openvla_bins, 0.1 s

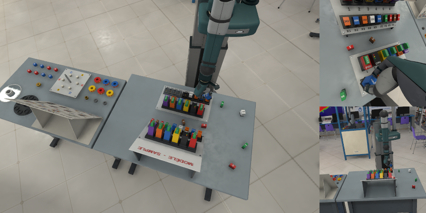R 280 -62 1098, 63 30 71, -76 44 48, 12, tips 15 27 124, 15 63 125, 7 45 63. Base. Camera 1044, -5 -51 -86

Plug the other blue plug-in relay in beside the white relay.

121 122 132 138 143 150 0 128 128 128 128 128 128 128 128 128 128 128 128
